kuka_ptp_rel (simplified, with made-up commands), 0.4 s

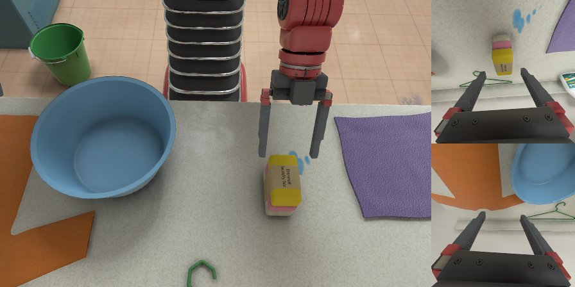R joints 57 22 -35 14 -30 -35 -4, 744 -316 1136, 49 -7 -87, 14 99 0, 80. L joints 34 15 -29 16 -38 -28 -8, 775 179 1013, 56 0 -83, 0 100 0, 80. Torso joints 776. Camera 1034 46 1497, -49 1 -87, -1 100 2

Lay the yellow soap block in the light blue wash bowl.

R: PTP_REL {A1 0.13, A2 -0.05, A3 -0.26, A4 0.07, A5 -0.45, A6 -0.09, A7 -0.08}
L: PTP_REL {A1 -0.12, A2 -0.06, A3 -0.08, A4 0.19, A5 -0.25, A6 -0.16, A7 -0.36}
